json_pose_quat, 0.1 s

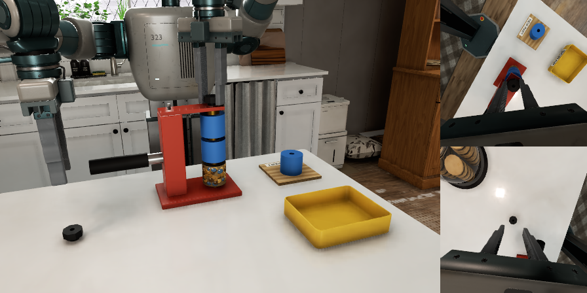R 686 -266 141, 0 0 -100, -100 -9 0, 52. L 560 33 223, 0 0 -100, 68 73 0, 32. Base. Camera 1287 -101 388, -92 19 -35, 21 98 -2
{"right": {"position": [0.686, -0.266, 0.141], "rotation": [0.002, -0.740, 0.673, 0.001], "gripper": 0.052}, "left": {"position": [0.560, 0.033, 0.223], "rotation": [0.001, -0.368, -0.930, 0.000], "gripper": 0.032}, "base": [0.000, 0.000, 0.000]}

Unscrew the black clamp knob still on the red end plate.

{"right": {"position": [0.682, -0.264, 0.212], "rotation": [0.000, -0.740, 0.672, 0.001]}, "left": {"rotation": [0.001, -0.067, -0.998, 0.000], "gripper": 0.000}}
